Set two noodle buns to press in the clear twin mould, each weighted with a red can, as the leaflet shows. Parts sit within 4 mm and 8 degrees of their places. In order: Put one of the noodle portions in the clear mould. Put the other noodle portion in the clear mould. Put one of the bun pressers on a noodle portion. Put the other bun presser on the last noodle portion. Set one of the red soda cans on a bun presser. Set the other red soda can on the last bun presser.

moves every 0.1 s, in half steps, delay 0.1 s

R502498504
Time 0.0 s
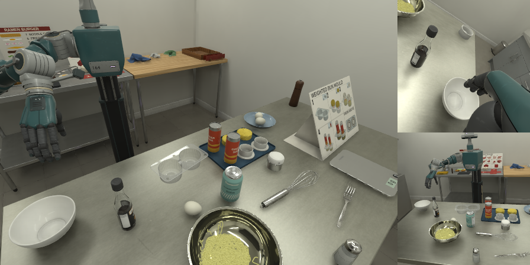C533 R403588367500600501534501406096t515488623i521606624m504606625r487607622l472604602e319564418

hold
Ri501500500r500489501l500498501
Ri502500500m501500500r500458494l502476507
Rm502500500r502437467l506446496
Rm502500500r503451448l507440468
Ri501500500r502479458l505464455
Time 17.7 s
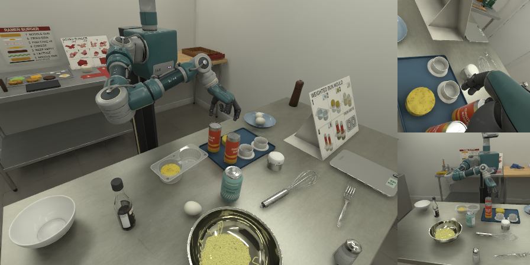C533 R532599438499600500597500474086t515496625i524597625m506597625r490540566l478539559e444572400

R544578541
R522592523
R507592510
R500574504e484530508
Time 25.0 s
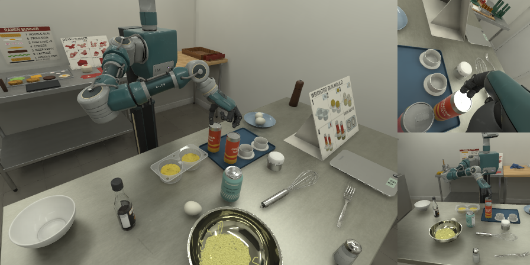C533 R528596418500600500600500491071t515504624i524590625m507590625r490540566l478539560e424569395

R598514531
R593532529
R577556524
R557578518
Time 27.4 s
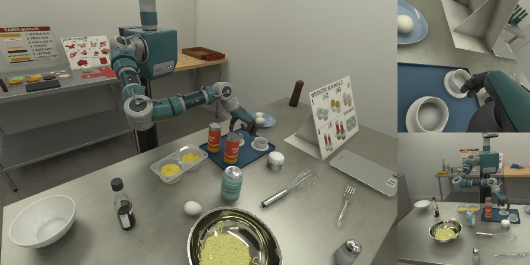C533 R550621444500600500600500498072t515503624i524590625m507590625r490540567l478539560e451583407

R491512533500496500500
R495510513
hold
hold
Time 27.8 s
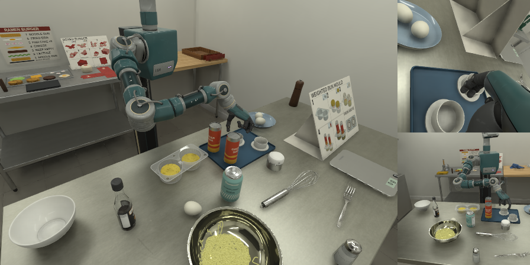C533 R549623448500600500600500500072t515503624i524590625m507590625r490540567l478539560e451585408

R499514503
R499528503
R499536503e497510504
R499536503t500503500i500497500m500497500
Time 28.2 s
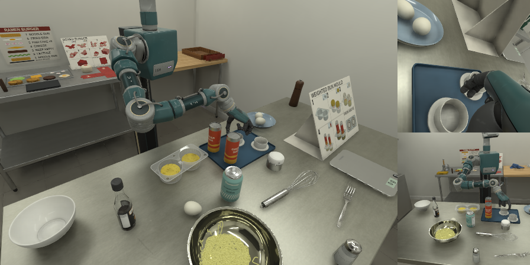C533 R549628448500600500600500500072t515503624i524590625m507590625r490540567l478539560e450587408

R499526503t500508500i500492500m500492500
R499514503t500512500i500488500m500488500
R501502502500500500500t500506500i500494500m500493500
Rt500504500m500498500r500500499l500500499
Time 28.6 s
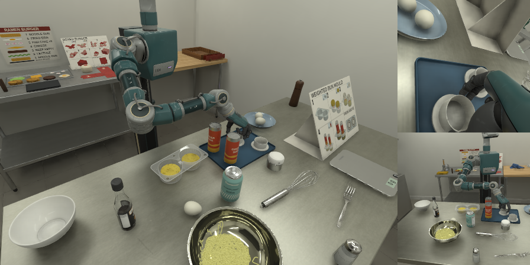C533 R549632448500600500600500500055t515511625i524581626m507581625r490540567l478539560e450588409

Rt500509499i499497500m500497499r500500497l501500497
Rt501515499i499495500m499495499
Rt501513499r500500497l501501497
Rt501514498i500491499m500492498r500500497l501501497
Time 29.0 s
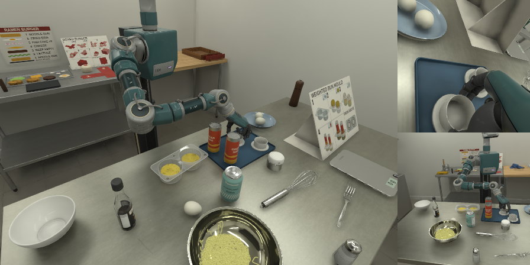C533 R549632448500600500600500500053t515513625i523582626m506582625r490540563l479539557e450588409

R499498503t500514498m500491498r500500497
R499486503r500500497l500500498
R501468502m500492499r500500497l500500498
R502440504
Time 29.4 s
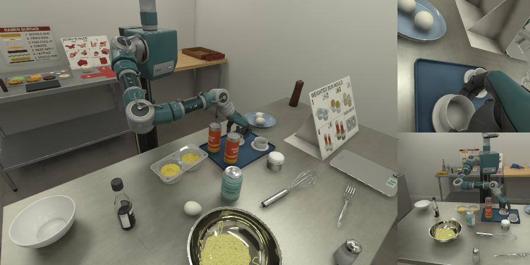C533 R549630448500600500600500500053t515513624i524581625m506581625r490540560l479540554e450588409

R499416503r500501497l500501498
R495402498
R488398492
R475400485e493446475
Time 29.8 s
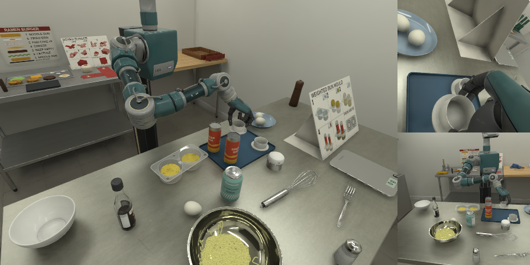C533 R547609447500600500600500500053t515513624i524580625m506581625r490541557l479541552e452578405

R462408476t501515498r499501499l500501499
R447424463
R435442451
R425462444r500502499
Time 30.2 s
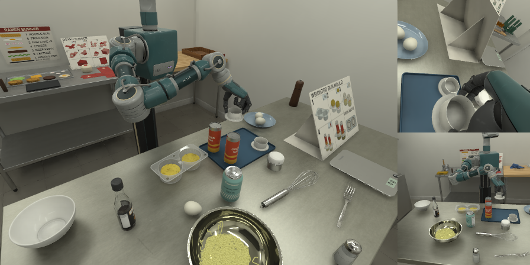C533 R537592438500600500600500500053t515513624i524581625m506581625r490542556l478542551e443569398

R421480440
R418498439501502502500
R418512439
R419520440
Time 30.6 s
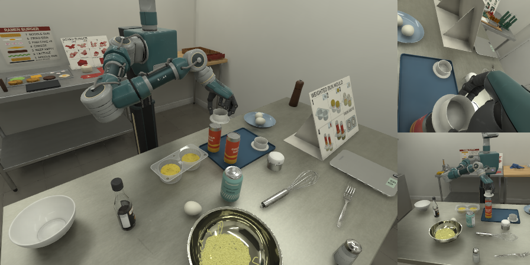C533 R519591424500600500600500499053t515513624i524581625m506581625r490543556l478542551e421568394

R422526441
R422532441
R423536443
R425540442
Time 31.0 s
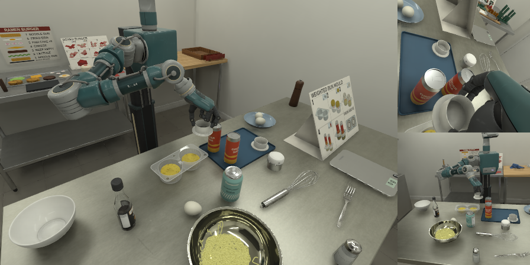C533 R502598411500600500600500499053t515513624i524580625m506581625r490543556l478542551e398566397

R425542444
R428546445
R429550447
R433552450
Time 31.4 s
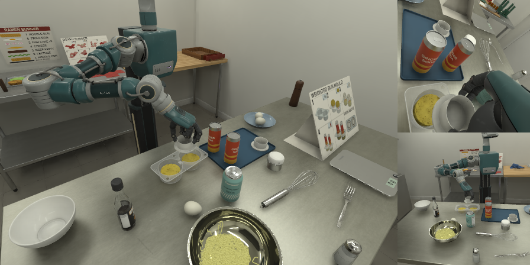C533 R486608398500600501600500499053t515513624i524580625m506581625r490543556l478542551e380559402

R440550457498500501500
R460540470
R477528484
R490514493
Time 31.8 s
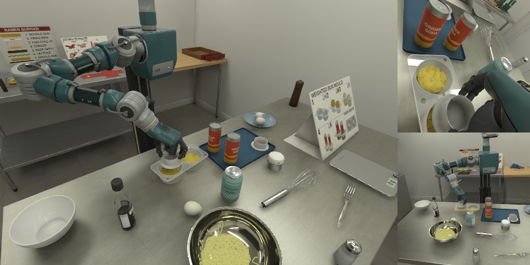C533 R477617391500600500600500499053t515513624i524580625m506581625r490543556l478542551e374556405

hold
R500498504
hold
hold
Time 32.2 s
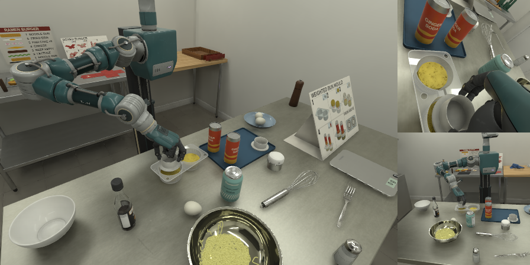C533 R477618390500600500600500499053t515513624i524580625m506581625r490543556l478542551e373555406

hold
R501506502
R504516503
R504526503
R501532502t501511499i498494499m500494499
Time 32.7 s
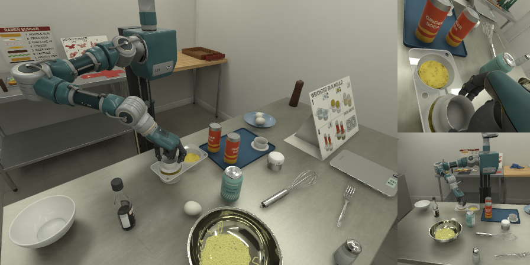C533 R477621390500600500600500499053t515513624i524580625m506581625r490543556l478542551e374557405

R499528503t500504500i499498500m500498500
R500520504t500499500i500501500m500501500
R500510504t500499500i501501500m500501500
Rt500499500i501502500m500502500
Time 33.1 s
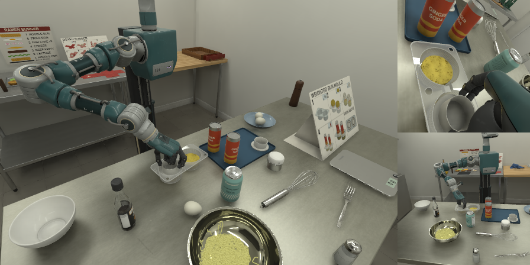C533 R477626390500600500600500499056t515511624i524582625m506582625r490543556l478542551e375558405

Rt500498500i500503500m500503500
Rt500495500i500505500m500505500r500499501l500499501
Rt500496500r500499502
Rr500498506l501498505
Rr500499504l501499504
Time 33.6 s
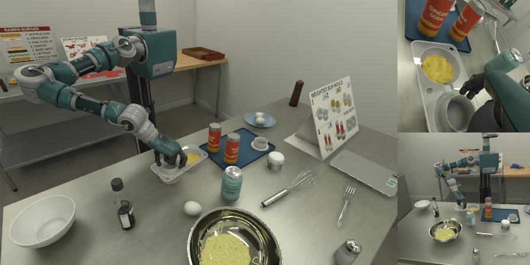C533 R477626390500600500600500499065t515506624i524587625m506587625r490542557l478541552e375558405

Rr500499507l501498504
R501496502i499500500r500499505l500499504
R501484502r500499503l500500504
R504468505t500498500i500503500m500503500r500500502l500500502
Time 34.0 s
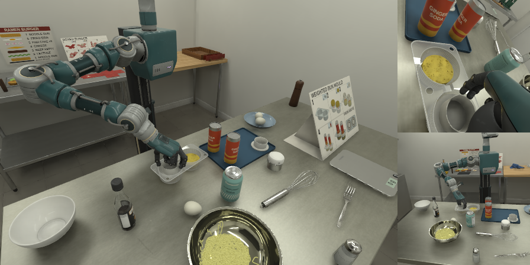C533 R477626390500600500600500499066t515506624i524587625m506587625r490540565l479539558e375558405

R517444512t500497500i500503500
R534426522
R556424531e537512480
R574434541e560522472
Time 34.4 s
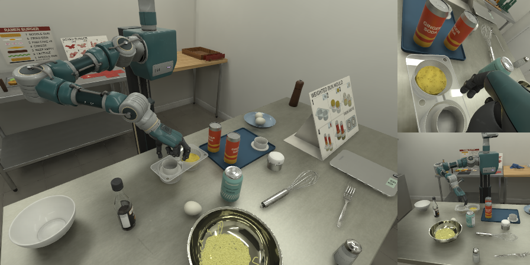C533 R482613393500600500600500499071t515503624i524590625m506590625r490540566l478539559e379558403

R586448546e576530469
R589458549
R592466550
R593472549
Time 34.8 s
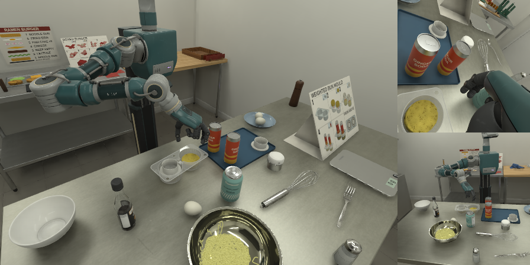C533 R500602402499600500600500499072t515503624i524590625m506590625r490540566l478539559e398565397

R594480551
R594484551
R595488553
R597492552
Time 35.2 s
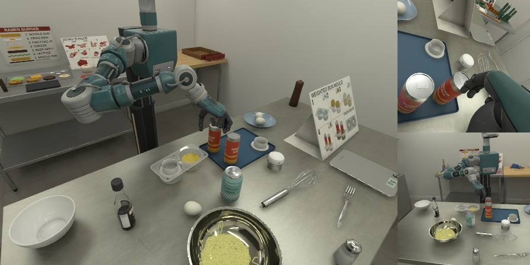C533 R519599411499600500600501499072t515503624i524590625m506590625r490540566l478539559e416569395

R597498552e601506513
R594502551e597502519
R594508551e594506527
R594516551e593508534
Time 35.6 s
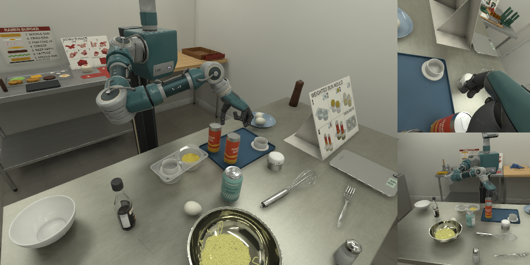C533 R540598422499600500600501499072t515503624i524590625m506590625r490540566l478539559e439571398

R594524551501500497500e587512539
R591532548e582512543
R585544544e575514547
R577556542
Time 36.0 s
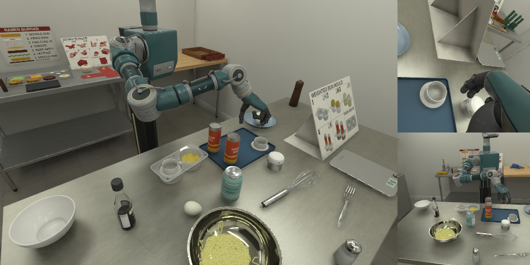C533 R562604434499600501600501500072t515503624i524590625m506590625r490540566l478539559e463573409

R563572535
R545578525
R522564514
R505544506
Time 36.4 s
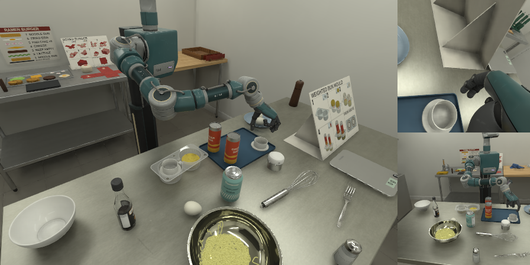C533 R575619440499600501600501500072t515503624i524590625m506590625r490540566l478539559e471579417

R498522501
R498508501
hold
hold
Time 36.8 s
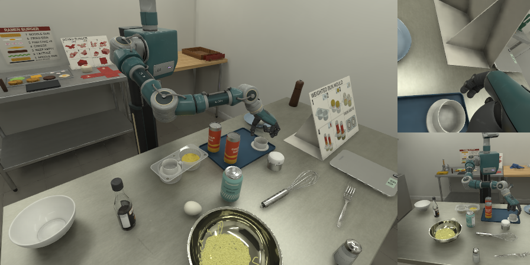C533 R575623440500600501600500499072t515503624i524590625m506590625r490540566l478539559e470581418

R501512502
R501526502
R500536504
R500536504t500503500i500497500m500497500
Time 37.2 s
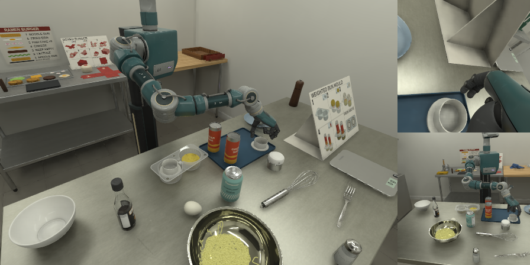C533 R575627440500600500600500499072t515503624i524590625m506590625r490540566l478539559e470583419

R500526504t500509500i500491500m500492500
R499510503t500512500i500488500m500488500
R499502503t500501500i500498500m500497500
R499500503498500501500t500504500i500498500m500498500r500500499
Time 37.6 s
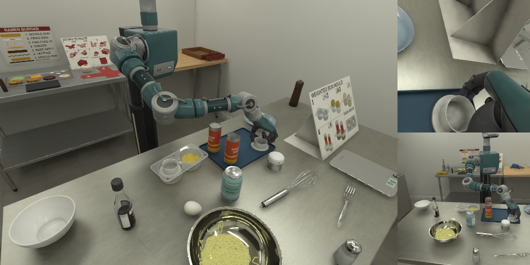C533 R575632440500600501600500499055t515511625i524581625m506581625r490540566l478539559e470584420

Rt500510499i500496500m500497499r500500497l501501498
Rt501515499i499493500m500493499
Rr500500497l501501497
Rt501515498i499491499m500492498r500500497
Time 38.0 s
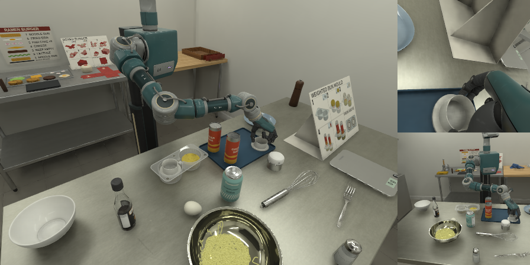C533 R575632440500600500600500499053t515513624i524581626m506581625r490540564l479540557e470584420

R499498503r500500497l500500498
R499484503r500500497l500500498
R498466501m500492499r500500497l500500498
R493436499e498468481
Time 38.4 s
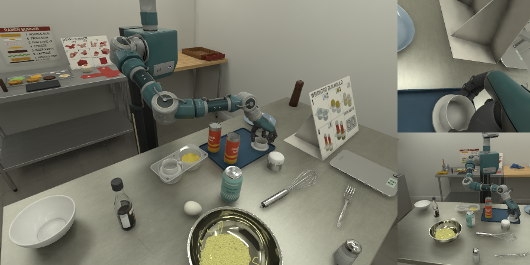C533 R575630440500600500600500499053t515512624i524580625m506581625r490540560l479540554e470583419

R483414497m500493499r500501497l500501498
R470402492
R454404486
R439412478r499501499l500501499
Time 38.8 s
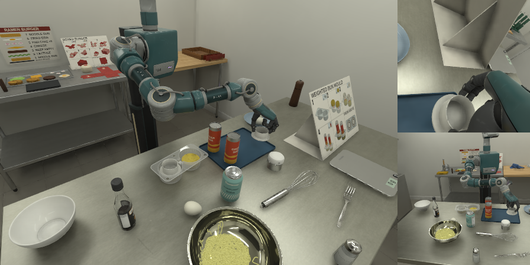C533 R571612438500600500600500499053t515513624i524580625m506581625r490541557l478541552e466575412

R428424474
R418436472
R410448469e423476454
R405460467
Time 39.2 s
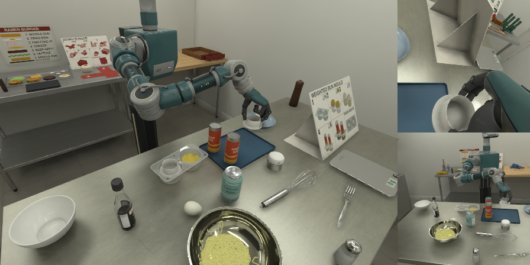C533 R554596432500600500600500499053t515513624i524580625m506581625r490542556l478542551e453570402

R402470464
R399484463
R399494463
R397504464
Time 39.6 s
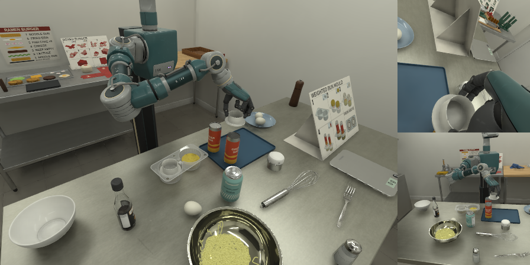C533 R533591423500600499600500499053t515513624i524580625m506581625r490542556l478542551e432568395

R399514463
R402526464
R405538467
R413552470
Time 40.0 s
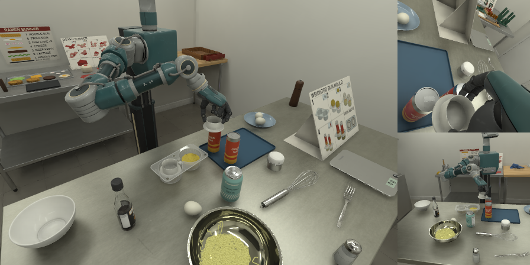C533 R512595415500600500600500499053t515513624i524580625m506581625r490542556l478542551e406567395

R423566472
R442578479
R460582485
R478566495
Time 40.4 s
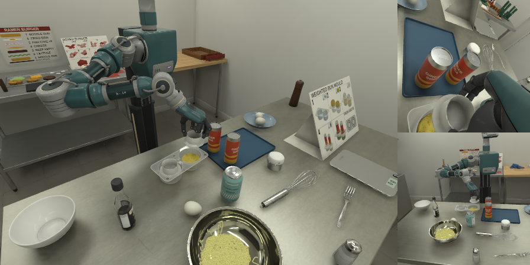C533 R498608409500600500600500499053t515513624i524580625m506581625r490542556l478542551e392566399

R491542500
R499520503
hold
hold
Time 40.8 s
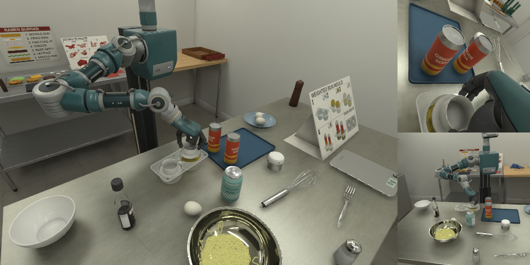C533 R495618408500600500600500499053t515513624i524580625m506581625r490542556l478542551e388568400

hold
R499506503
R499516503
R500526504
R500530504t500511499i499494499m500495499r500501499
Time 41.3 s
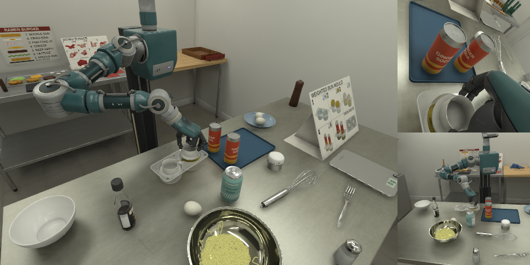C533 R495621408500600500600500499053t515513624i524580625m506581625r490542556l478542551e388569400

R499526503t500504500i500498500m500498500r500501500
R499520503t500499500i500501500m500501500r500499500
Rt500499500i500501500m500501500r500499500
R499502503t500499500i500502500m500502500
